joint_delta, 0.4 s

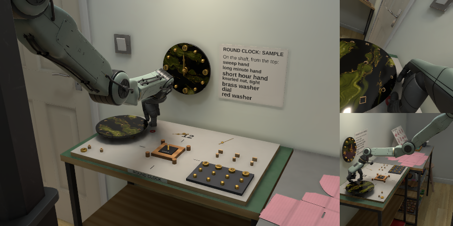R joints 12 40 44 31 -58 -55, 788 -47 893, 3 1 -100, 85 53 3, 19, tips 22 30 129, 22 83 131, 8 52 90, -13 49 80. Torso joints 768. Base. Camera -572 -467 1517, 90 22 -38, 23 -97 -2

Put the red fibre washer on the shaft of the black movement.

R515470572494457509499t500500499i500500499m500500499r500500500 B500500500
